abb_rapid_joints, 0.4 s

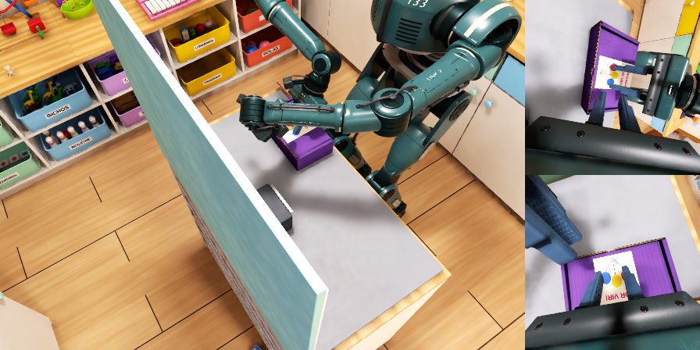R joints 91 15 -107 113 -126 81 106, 437 -5 891, 50 0 -87, -1 -100 0, 34. L joints 88 8 -93 50 121 -102 135, 484 29 950, -53 -19 -82, -84 5 53, 22. Torso joints 379. Base. Camera 869 644 1859, -23 -48 -85, -85 52 -6
T_ROB_R: MoveAbsJ [91.1,15.3,-106.9,113.0,-125.7,80.8,105.7], vmax, fine, tool0;
T_ROB_R: g_MoveTo 33.9;
T_ROB_L: MoveAbsJ [87.7,8.4,-92.6,50.5,120.8,-102.4,134.7], vmax, fine, tool0;
T_ROB_L: g_MoveTo 22.1;
Set_torso [379.2];
Set_base [0.0,0.0,0.0];

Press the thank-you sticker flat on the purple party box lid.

T_ROB_R: MoveAbsJ [89.0,15.2,-108.0,106.6,-127.2,76.7,101.7], vmax, fine, tool0;
T_ROB_L: MoveAbsJ [92.8,32.7,-91.1,81.3,113.3,-94.1,132.3], vmax, fine, tool0;
T_ROB_L: g_MoveTo 69.6;
Set_torso [382.4];
Set_base [-0.1,-0.1,0.0];
